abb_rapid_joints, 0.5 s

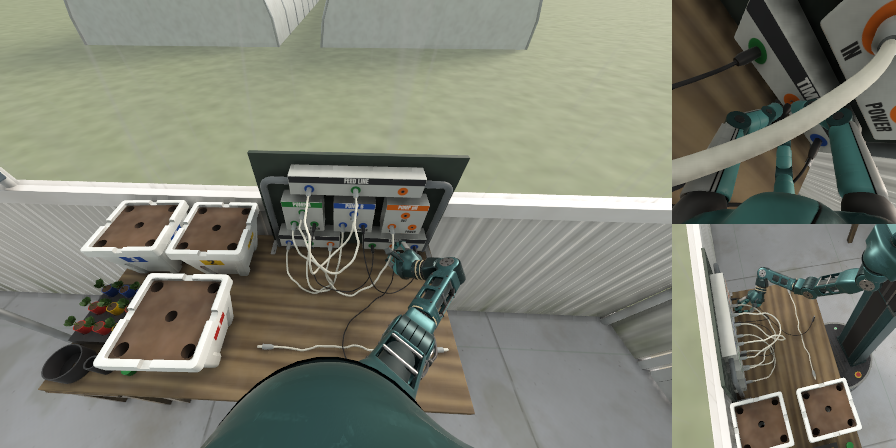R joints 47 35 52 53 -96 3, 587 -275 841, 83 5 -55, 23 -94 26, 13, tips 0 -11 154, 16 9 152, -13 8 153. Torso joints 661. Base. Camera 109 -8 1554, 67 -7 -74, -10 -100 0
MoveAbsJ [46.8,35.1,51.9,53.1,-96.0,3.1], vmax, fine, tool0;
g_MoveTo 13.4;
Set_thumb [0.0,-11.1,154.4];
Set_index [16.2,9.4,152.4];
Set_middle [-13.2,7.6,152.6];
Set_torso [660.8];
Set_base [0.0,0.0,0.0];

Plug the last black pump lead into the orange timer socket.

MoveAbsJ [46.4,36.1,50.1,53.1,-95.1,2.7], vmax, fine, tool0;
g_MoveTo 0.0;
Set_thumb [0.0,0.4,148.8];
Set_index [16.3,9.3,152.3];
Set_middle [0.1,-1.5,144.6];
Set_base [-0.1,0.0,0.0];
